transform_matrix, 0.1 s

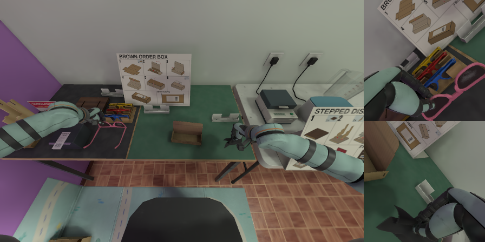R 438 -241 822, 1 2 -100, 99 17 2, 0, tips 12 30 105, 18 40 105, 4 39 105. L 516 394 833, 0 0 -100, -100 -7 0, 0, tips 13 -34 104, 18 -44 106, 3 -45 105. Base. Head 0 45. Camera 151 -1 1339, 59 0 -81, 0 -100 0
right matrix: -0.170 0.985 0.015 0.438 0.985 0.169 0.016 -0.241 0.013 0.017 -1.000 0.822; gripper: 0.000; thumb: 0.012 0.030 0.105; index: 0.018 0.040 0.105; middle: 0.004 0.039 0.105
left matrix: 0.070 -0.998 0.003 0.516 -0.998 -0.070 0.001 0.394 -0.001 -0.004 -1.000 0.833; gripper: 0.000; thumb: 0.013 -0.034 0.104; index: 0.018 -0.044 0.106; middle: 0.003 -0.045 0.105
base: 0.000 0.000 0.000
head: 0.001 0.786

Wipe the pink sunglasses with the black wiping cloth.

right matrix: -0.264 0.964 0.037 0.427 0.964 0.263 0.037 -0.195 0.025 0.046 -0.999 0.841; thumb: 0.014 0.042 0.101; index: 0.017 0.032 0.102; middle: 0.004 0.037 0.104
left matrix: 0.052 -0.998 0.046 0.513 -0.999 -0.052 -0.016 0.392 0.018 -0.045 -0.999 0.877; gripper: 0.001; thumb: 0.016 -0.061 0.091; index: 0.016 -0.025 0.096; middle: 0.004 -0.036 0.101
